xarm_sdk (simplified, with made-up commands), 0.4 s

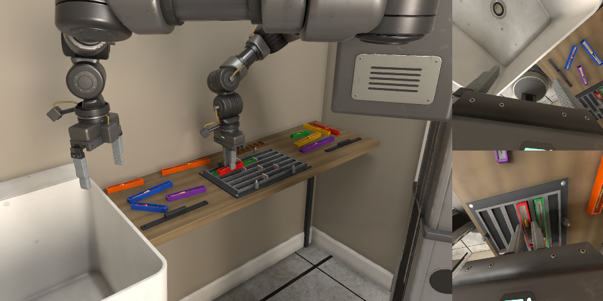R 466 -280 46, -1 -2 -100, 84 -55 0, 17. L 608 177 225, 0 0 -100, 0 -100 0, 110. Base. Camera 99 782 597, 31 -86 -41, -94 -33 -2
right.set_servo_cartesian([466.4, -280.3, 46.4, 180.0, 1.0, 56.7])
right.set_gripper_position(132)
left.set_servo_cartesian([608.1, 177.0, 225.0, -180.0, 0.0, 0.0])
left.set_gripper_position(850)
base.move(0.0, 0.0, 0.0)

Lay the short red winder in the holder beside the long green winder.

right.set_servo_cartesian([466.8, -280.7, 42.7, 179.9, 0.9, 56.7])
right.set_gripper_position(87)
left.set_servo_cartesian([608.0, 176.9, 225.2, -180.0, 0.0, 0.0])
